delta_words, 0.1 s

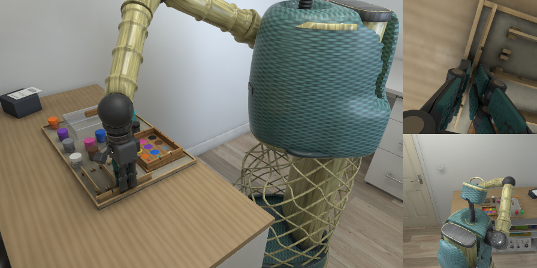R -210 580 667, 0 100 0, -63 0 77, 11. Base. Camera 623, 1 53 85, 100 -2 0

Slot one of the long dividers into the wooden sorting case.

R down 2 close 11 B500500500
